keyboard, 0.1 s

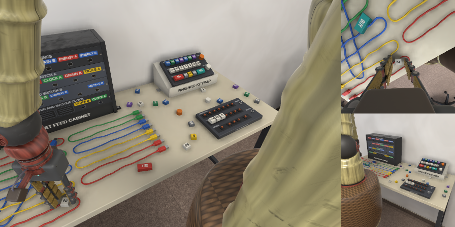R -277 540 266, 0 100 -1, 100 0 0, 36. Base. Camera 570, 2 65 76, 100 -3 0

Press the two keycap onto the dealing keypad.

> f1 x20
